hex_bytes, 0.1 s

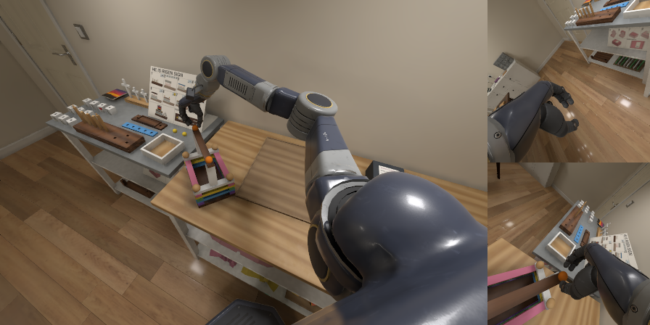R -189 396 589, 0 100 0, -92 0 40, 28, tips 15 25 124, 23 68 125, 7 68 126, -10 41 66, -22 40 59. L -537 405 -21, 0 100 0, 70 0 -72, 32, tips 15 -23 124, 23 -70 125, 7 -70 125, -10 -40 66, -22 -39 59. Base. Head -34 46. Camera 656, 0 72 69, 100 0 0

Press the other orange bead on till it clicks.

800800800800800800B5E800800800800800800800800800800800800800800800800800800800800800AA1800800800800800800800800800800800800800800800800800800800800
